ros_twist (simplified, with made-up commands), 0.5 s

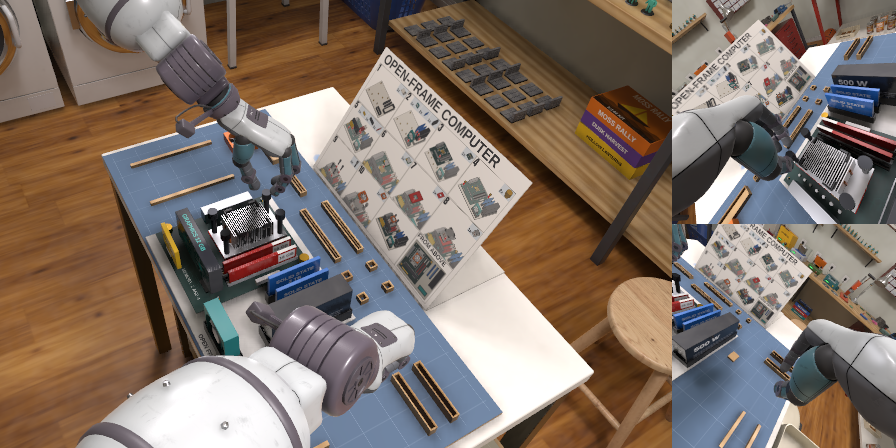R 750 -428 182, 0 0 -100, 95 32 0, 8, tips 21 38 153, 23 79 155, 8 55 93. L 773 21 124, 0 0 -100, -91 41 0, 18, tips 21 -39 153, 33 -77 154, 9 -77 154. Camera 501 -738 926, 33 58 -75, 91 -41 8

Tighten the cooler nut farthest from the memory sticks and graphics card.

right_twist: {linear: {x: 0.000, y: 0.000, z: 0.000}, angular: {x: 0.00, y: 0.00, z: 0.00}}
right_gripper: {position: 0.008}
right_thumb: {thumb_x: 0.000, thumb_y: 0.000, thumb_z: 0.000}
right_index: {index_x: 0.000, index_y: 0.000, index_z: 0.000}
right_middle: {middle_x: 0.000, middle_y: 0.000, middle_z: 0.000}
left_twist: {linear: {x: 0.000, y: 0.001, z: -0.019}, angular: {x: 0.00, y: 0.00, z: 0.00}}
left_gripper: {position: 0.018}
left_thumb: {thumb_x: 0.000, thumb_y: 0.000, thumb_z: 0.000}
left_index: {index_x: 0.000, index_y: 0.000, index_z: 0.000}
left_middle: {middle_x: 0.000, middle_y: 0.000, middle_z: 0.000}
